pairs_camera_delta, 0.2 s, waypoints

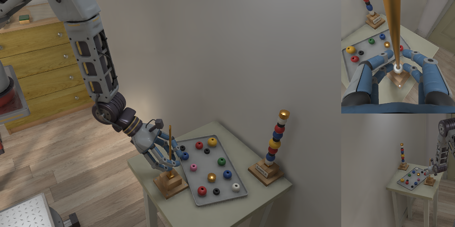R 9 143 845, 72 64 25, -27 60 -75, 19, tips 18 -17 147, 18 18 146, -18 18 147, -18 -18 147. Camera 761, 0 -78 -62

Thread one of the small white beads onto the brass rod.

position x=-1 y=+25 z=+21 grip=+2 thumb thumb_x=+0 thumb_y=-2 thumb_z=+0 index index_x=+0 index_y=+2 index_z=+0 middle middle_x=+0 middle_y=-10 middle_z=-4 ring ring_x=+0 ring_y=+11 ring_z=-3
